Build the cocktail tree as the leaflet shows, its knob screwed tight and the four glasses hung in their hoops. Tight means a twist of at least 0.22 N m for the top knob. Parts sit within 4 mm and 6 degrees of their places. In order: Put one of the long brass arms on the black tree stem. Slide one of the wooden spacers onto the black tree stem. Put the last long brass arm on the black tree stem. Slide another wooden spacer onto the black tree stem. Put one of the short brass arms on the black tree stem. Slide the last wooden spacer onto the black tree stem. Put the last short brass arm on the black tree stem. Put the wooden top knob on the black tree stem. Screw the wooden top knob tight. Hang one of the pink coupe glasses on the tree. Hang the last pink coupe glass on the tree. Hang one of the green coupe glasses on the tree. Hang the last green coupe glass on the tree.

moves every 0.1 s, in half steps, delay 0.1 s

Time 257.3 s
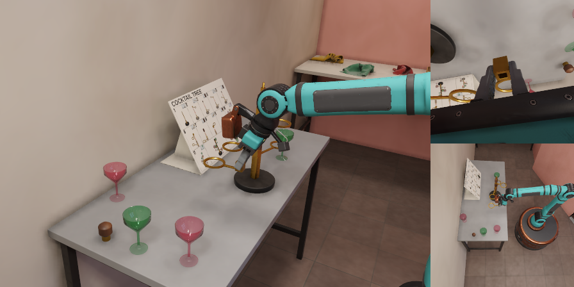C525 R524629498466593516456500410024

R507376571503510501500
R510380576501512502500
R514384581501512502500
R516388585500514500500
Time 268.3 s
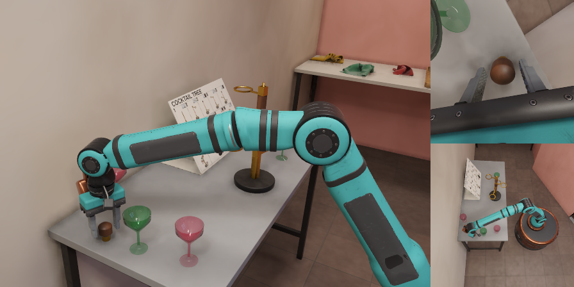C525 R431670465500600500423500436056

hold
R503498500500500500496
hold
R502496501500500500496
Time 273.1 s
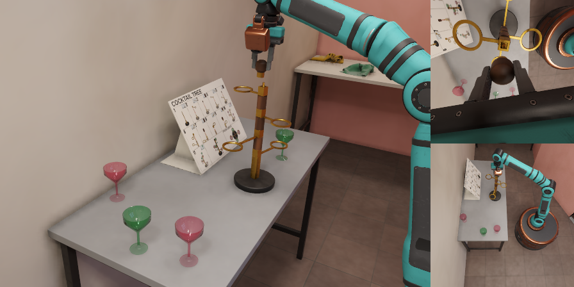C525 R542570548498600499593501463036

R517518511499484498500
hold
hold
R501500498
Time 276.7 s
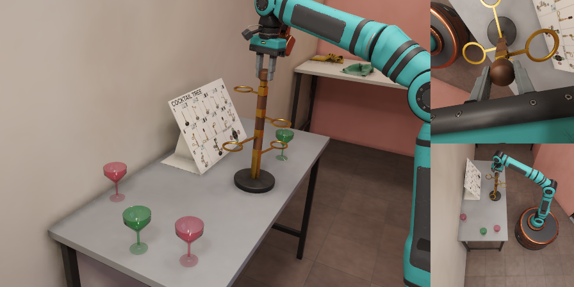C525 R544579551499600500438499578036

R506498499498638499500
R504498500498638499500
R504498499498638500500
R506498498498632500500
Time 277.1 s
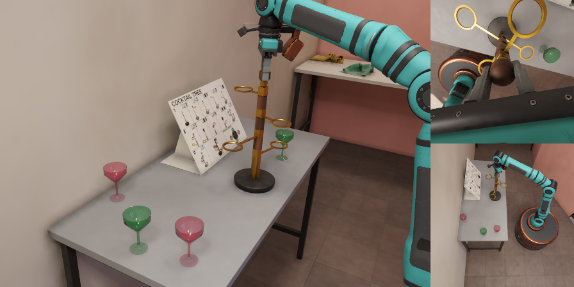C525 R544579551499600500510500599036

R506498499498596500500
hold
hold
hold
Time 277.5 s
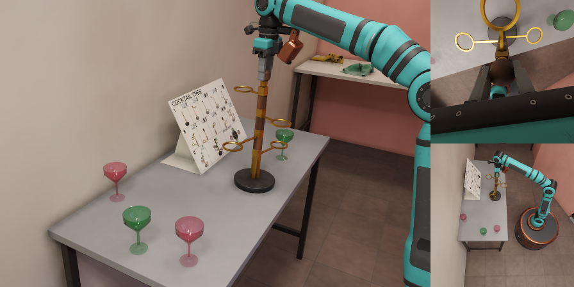C525 R544579551499600500557500582036

hold
R506496498500502500500
hold
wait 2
R504498499500500500510
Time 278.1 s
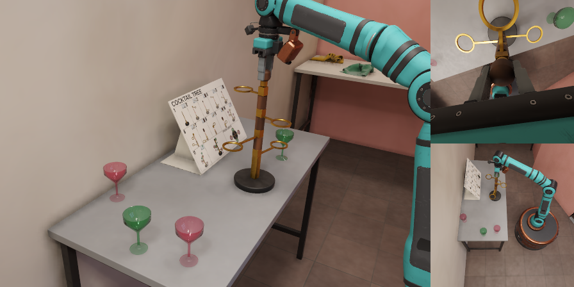C525 R544579551499600500558500581036

hold
hold
hold
R500496497500476500500
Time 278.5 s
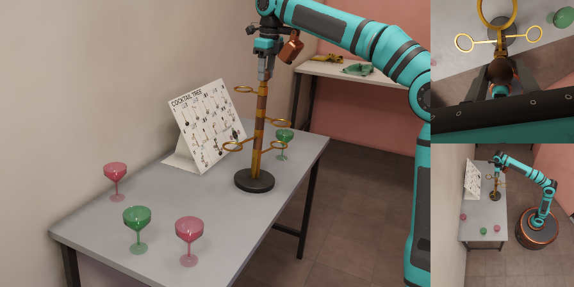C525 R545579551499600500558500581046

R500496497500432500500
R501496497500392500500
R502498499502368499500
R501498497502358499500
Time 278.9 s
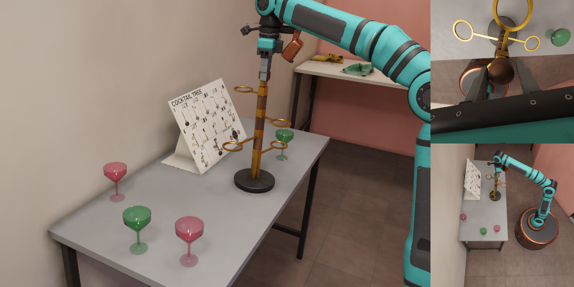C525 R545579551499600500523500597046

R502498498502356500500
R502498498502356500500
R502498499502356501500
R501498498502354501500
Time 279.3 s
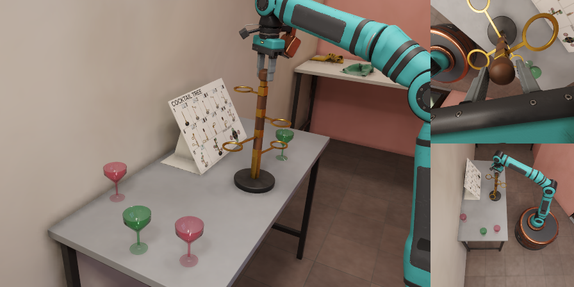C525 R545579551500600500445500584046

R501498498500354500500
R500498497500354500500
R501498497502356499500
R501496498502356501500
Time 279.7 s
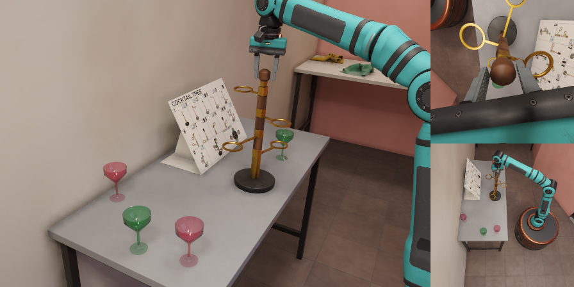C525 R545579551500600500401500516046

R502496498502356502500
R502498498500356500500
R501498498500356500500
R501498498500356500500
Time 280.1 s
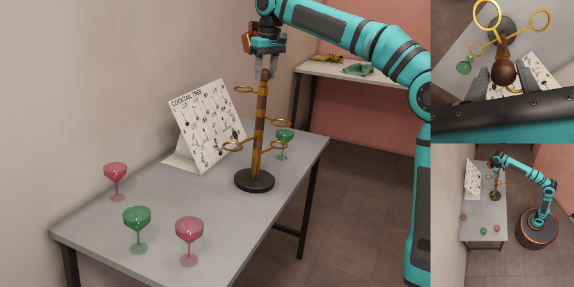C525 R545579551500600500421500439046

R501498499501354501500
R502498499501354502500
R501498497501354502500
R502498498502356500500
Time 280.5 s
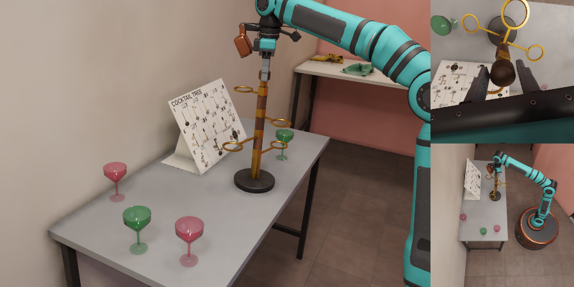C525 R545579551499600500491500400046

R502498498502356500500
R500496498502356500500
R501496498500356500500
R501498498501356498500
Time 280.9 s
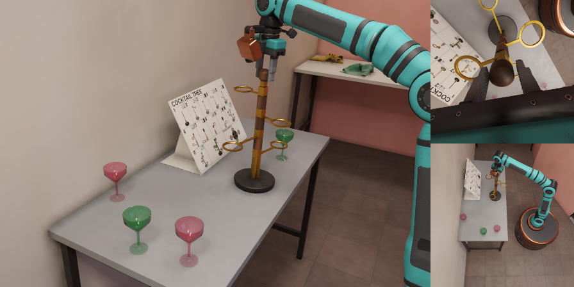C525 R545579551499600500567501426046

R501498499501356499500
R502498499502354499500
R502498499500354500500
R502498498500380500500
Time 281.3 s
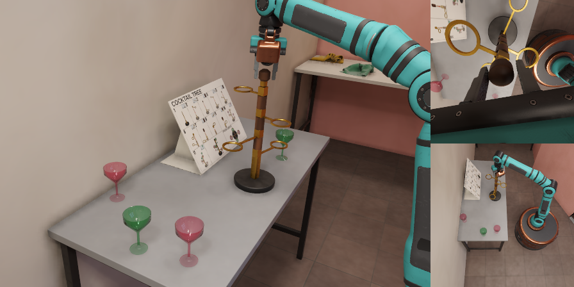C525 R545579551499600500600501499046

R500498498500424500500
hold
hold
hold
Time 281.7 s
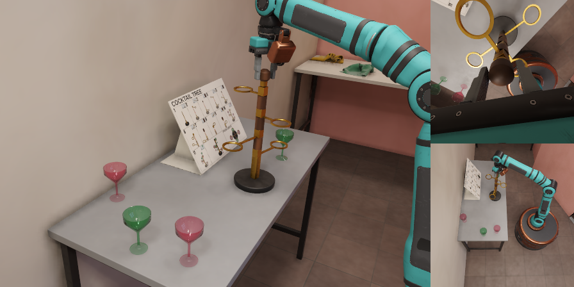C525 R545579551499600500591501541046

hold
R503498499500500500460
R503498499500500500460
R503498499500500500462
R503498499
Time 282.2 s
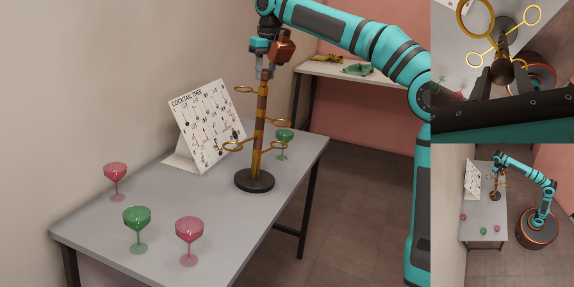C525 R544579551499600500591501541036

R503498499500508500500
R503498499500546500500
R503498499500590500500
R503498499500624500500
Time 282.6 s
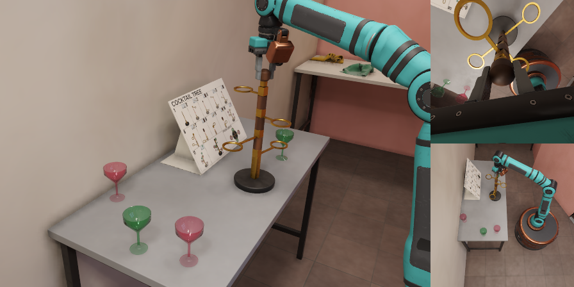C525 R544579551499600500596501529036

R502498498500638500500
R504498498498644500500
R504498499498646500500
R504498499498646501500
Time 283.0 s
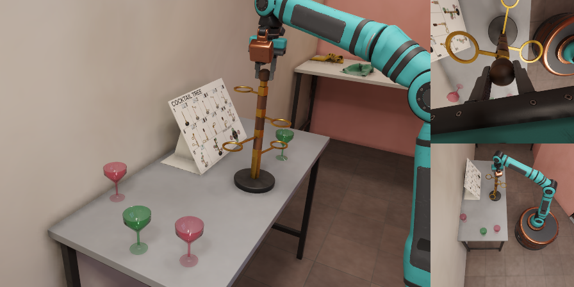C525 R544579551500600500589501455036

R504498500498646501500
R504498499499646501500
R504498498499646502500
R503498499497646501500
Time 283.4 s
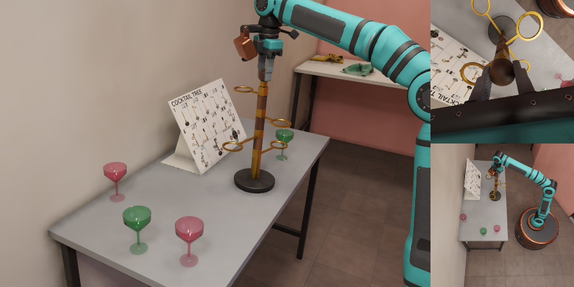C525 R544579551500600501528501404036

R504498499498646502500
R504498498498648502500
R504498499498648502500
R504498498498646501500
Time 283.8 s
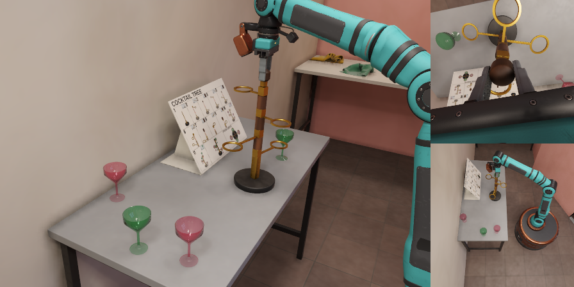C525 R544579551500600500449500414036

R503498498498646501500
R504498498499646501500
R504498498499646502500
R503498499499646502500
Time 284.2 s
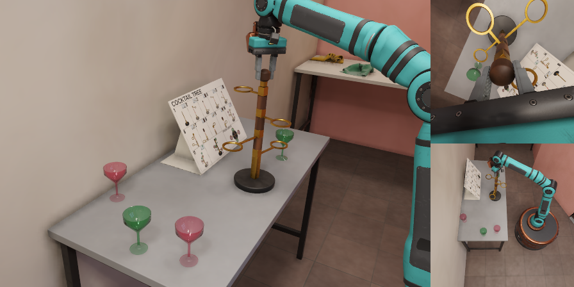C525 R544579551500600500402500479036

R502498498500646502500
R504498498498648502500
R504498499499648503500
R503498498499646503500
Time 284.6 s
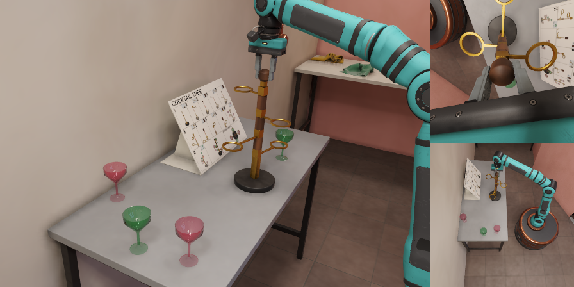C525 R544579551500600500418500558036

R503498497500646503500
R503498500499646502500
R503498499499646502500
R502498499500646502500
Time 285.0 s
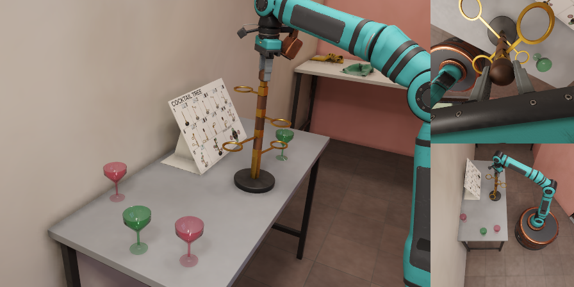C525 R544579551500600500487500599036

R502498498500638502500
R502498500500600502500
R502498499501556502500
hold
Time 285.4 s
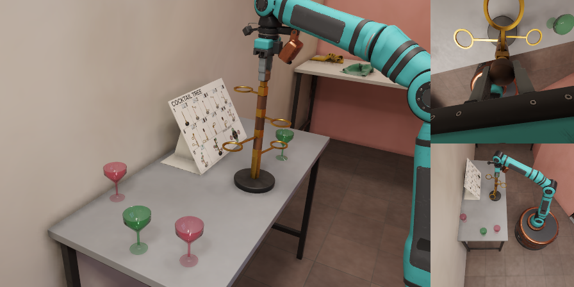C525 R544579551500600500553500585036

hold
hold
hold
R502498499501500502510
hold
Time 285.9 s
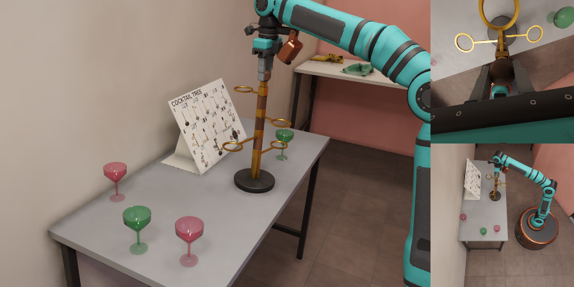C525 R544579551500600500558500581036

hold
R503496498
R502496499500476500500
R502496499500432500500
